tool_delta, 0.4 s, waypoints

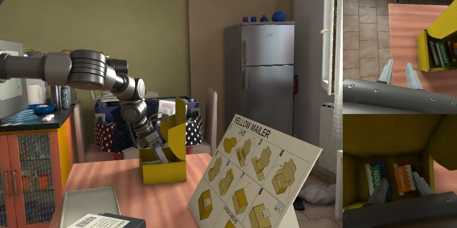R -49 349 1224, 41 90 15, 34 0 -94, 60. L -135 277 1478, 47 88 -5, -11 0 -99, 30. Base. Camera 420, -1 15 99, 100 4 0

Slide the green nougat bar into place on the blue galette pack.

R501439503499500501491 L500499500 B500500500
